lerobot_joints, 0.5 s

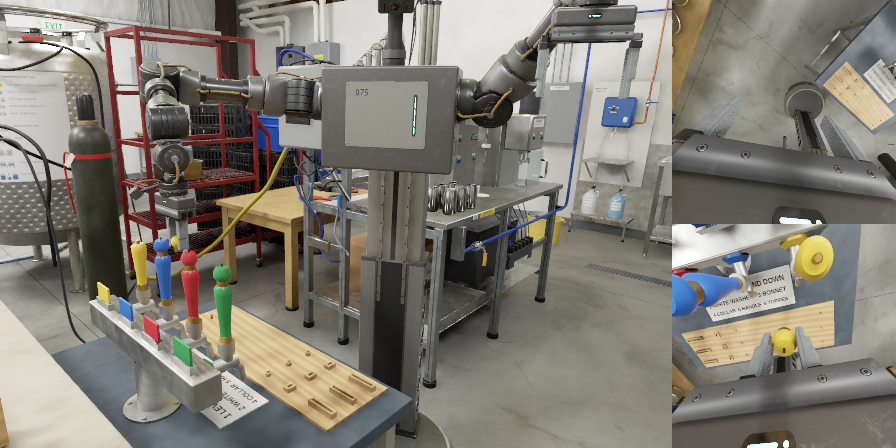R joints 104 61 -123 111 -67 -1 -17, 440 -434 308, 0 1 -100, -42 -91 -1, 31. L joints -29 147 38 89 -84 47 125, 493 397 671, 0 0 -100, 0 -100 0, 110. Torso joints 914. Base. Camera 1350 267 655, -92 -30 -26, -31 95 1
{"right_j1.pos": 103.8, "right_j2.pos": 60.7, "right_j3.pos": -123.4, "right_j4.pos": 111.2, "right_j5.pos": -67.5, "right_j6.pos": -1.1, "right_j7.pos": -16.6, "right_grip.pos": 28, "left_j1.pos": -28.8, "left_j2.pos": 146.8, "left_j3.pos": 38.4, "left_j4.pos": 88.9, "left_j5.pos": -84.3, "left_j6.pos": 47.3, "left_j7.pos": 124.9, "left_grip.pos": 100, "t1.pos": 914.2, "forward.pos": 0.0, "left.pos": 0.0, "turn_left.pos": 0.0}

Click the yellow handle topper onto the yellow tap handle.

{"right_j1.pos": 109.8, "right_j2.pos": 60.8, "right_j3.pos": -123.3, "right_j4.pos": 93.8, "right_j5.pos": -73.5, "right_j6.pos": 8.5, "right_j7.pos": -33.4, "right_grip.pos": 0, "left_j1.pos": -28.8, "left_j2.pos": 147.0, "left_j3.pos": 38.2, "left_j4.pos": 88.6, "left_j5.pos": -84.5, "left_j6.pos": 47.5, "left_j7.pos": 124.5, "left_grip.pos": 100, "t1.pos": 912.8, "forward.pos": 0.1, "left.pos": 0.0, "turn_left.pos": 0.0}
